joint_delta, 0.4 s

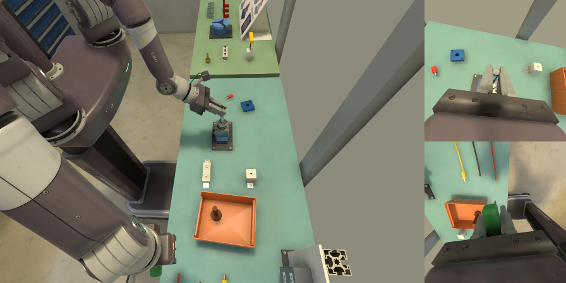R joints 45 25 31 93 0 31 -142, 336 -462 1094, 0 0 -100, -99 -13 0, 24. L joints -37 15 84 69 -134 42 -12, 464 15 1026, 78 0 -62, 0 -100 -1, 15. Torso joints 904. Base. Camera 479 -482 1602, -7 53 -85, 100 4 -6

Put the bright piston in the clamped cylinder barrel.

R499501500499500501501476 L502556509454484513519485 B500500500
